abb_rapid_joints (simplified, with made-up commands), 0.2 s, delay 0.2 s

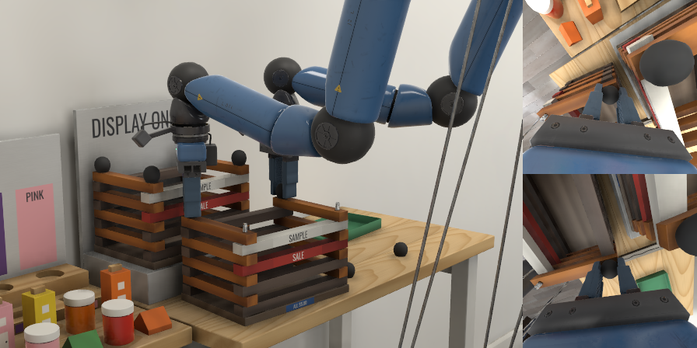R joints -33 15 89 0 -105 135, 454 28 974, 0 0 -100, 98 -21 0, 29. L joints 6 7 100 0 -107 -135, 476 253 975, 0 0 -100, 77 -64 0, 28. Torso joints 830. Base. Camera -595 1233 1323, 66 -72 -19, -74 -68 -1
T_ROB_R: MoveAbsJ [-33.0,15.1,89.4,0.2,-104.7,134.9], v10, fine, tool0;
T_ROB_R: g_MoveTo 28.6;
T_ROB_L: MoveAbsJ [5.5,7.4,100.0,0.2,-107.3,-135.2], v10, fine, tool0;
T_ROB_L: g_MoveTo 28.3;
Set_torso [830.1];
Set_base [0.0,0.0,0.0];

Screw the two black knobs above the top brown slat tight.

T_ROB_R: MoveAbsJ [-33.0,15.1,89.4,0.2,-104.5,167.8], v10, fine, tool0;
T_ROB_R: g_MoveTo 0.0;
T_ROB_L: MoveAbsJ [5.5,7.5,99.7,0.2,-107.4,-167.8], v10, fine, tool0;
T_ROB_L: g_MoveTo 0.0;
